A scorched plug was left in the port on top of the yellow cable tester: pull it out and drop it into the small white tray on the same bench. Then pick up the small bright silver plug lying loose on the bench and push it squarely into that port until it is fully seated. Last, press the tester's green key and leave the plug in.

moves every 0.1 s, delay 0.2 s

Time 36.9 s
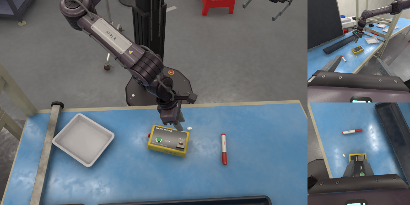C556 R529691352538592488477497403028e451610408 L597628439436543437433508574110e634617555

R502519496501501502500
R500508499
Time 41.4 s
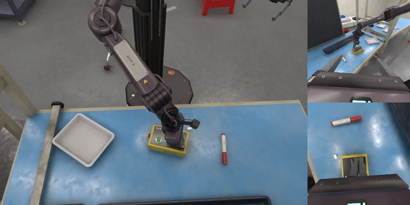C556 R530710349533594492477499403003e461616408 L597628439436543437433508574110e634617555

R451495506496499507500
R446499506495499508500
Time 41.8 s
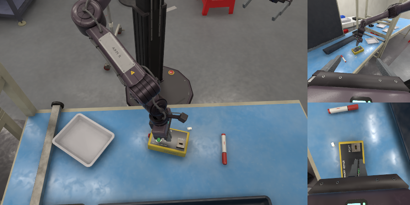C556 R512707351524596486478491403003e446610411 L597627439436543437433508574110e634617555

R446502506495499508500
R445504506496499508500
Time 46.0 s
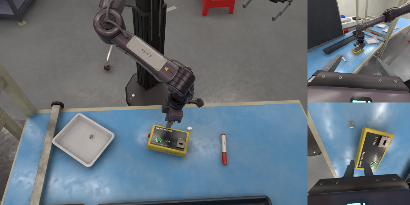C556 R523713370481598490507492401025e477621408 L597628439436543437433508574110e634617555

R540518507504498500500
R527518505503498500500
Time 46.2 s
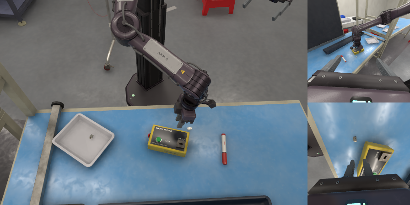C556 R534715372480598494509495400025e489622409 L597628439436543437433508574110e634617555

R513515503502499500500
R504509501
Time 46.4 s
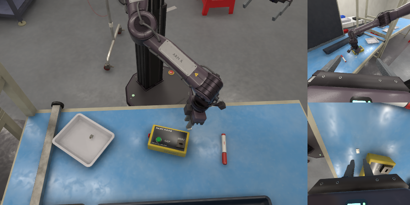C556 R543720373480598496510499401025e500622412 L597628439436543437433508574110e634617555

hold
hold
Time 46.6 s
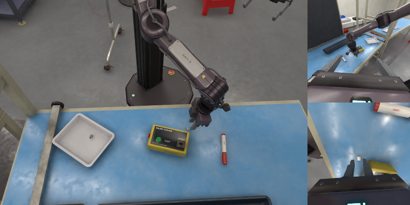C556 R545723374479598498511500401025e504622413 L597628439436543437433508574110e634617555

hold
hold
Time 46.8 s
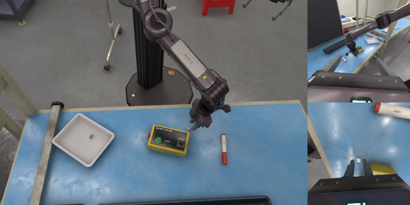C556 R545723373480598498511500401025e504622413 L597627439436543437433508574110e634617555

hold
R498506501
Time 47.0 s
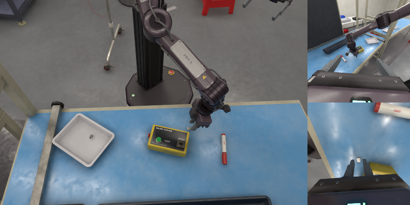C556 R545723373480598498511500401025e504622413 L597628439436543437433508574110e634617555

R497513501
R498513502
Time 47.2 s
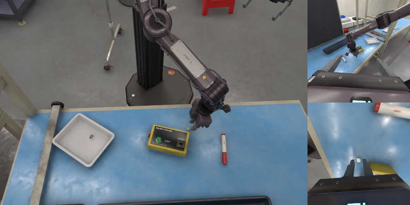C556 R545725373480598498511500401025e505622414 L597628439436543437433508574110e634617555

R498509501
hold
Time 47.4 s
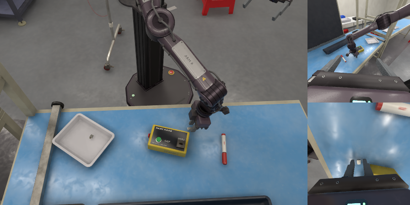C556 R545728373480598498511500401025e508623415 L597628439436543437433508574110e634617555

R498500502
R498500502500501500475
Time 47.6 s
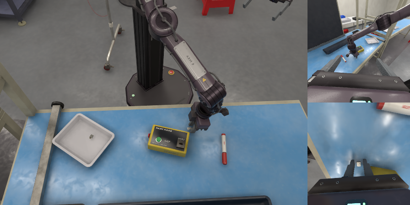C556 R545729373480598498511500401025e509623416 L597627439436543437433508574110e634617555

hold
R498500502500500500500
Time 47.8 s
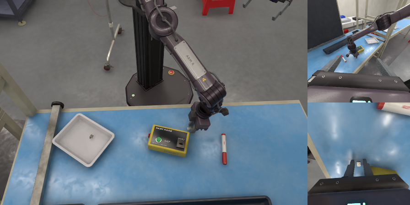C556 R545729373479598498510500401025e510623416 L597628439436543437433508574110e634617555

hold
hold
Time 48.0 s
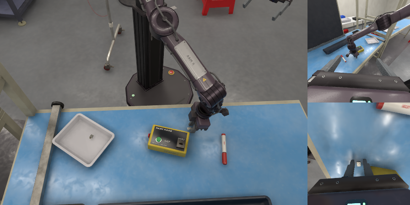C556 R545729373479598498510500400025e510623416 L597628439436543437433508574110e634617555

hold
hold
